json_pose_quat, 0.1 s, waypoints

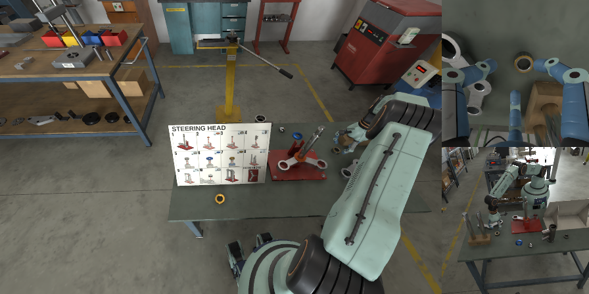R 364 -540 74, -1 1 -100, 80 -60 -1, 60, tips 0 -38 146, 33 19 147, -33 19 147. Base. Camera 45 192 734, 57 -14 -81, -24 -97 0
{"arm": {"position": [0.364, -0.540, 0.074], "rotation": [0.006, -0.893, -0.450, 0.003], "gripper": 0.060, "thumb": [0.000, -0.038, 0.146], "index": [0.033, 0.019, 0.147], "middle": [-0.033, 0.019, 0.147]}, "base": [0.000, 0.000, 0.000]}

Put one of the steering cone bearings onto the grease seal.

{"arm": {"position": [0.366, -0.541, 0.070], "rotation": [0.004, -0.893, -0.451, 0.002], "thumb": [0.000, -0.039, 0.146], "index": [0.032, 0.019, 0.147]}}
